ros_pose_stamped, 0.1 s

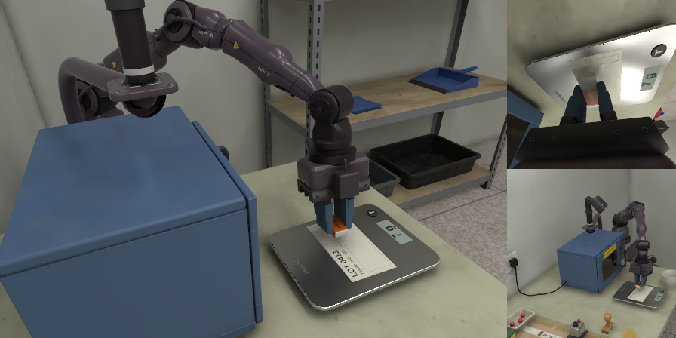R 316 -473 57, -2 -17 -99, 100 -8 -1, 21. Camera 45 -848 407, 31 82 -49, 92 -38 -5
pose: {position: {x: 0.3163, y: -0.4733, z: 0.0569}, orientation: {x: 0.731, y: 0.677, z: -0.065, w: 0.056}}
gripper: {position: 0.0208}

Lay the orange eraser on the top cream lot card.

pose: {position: {x: 0.3280, y: -0.5033, z: 0.0459}, orientation: {x: 0.722, y: 0.686, z: -0.063, w: 0.063}}
gripper: {position: 0.0110}
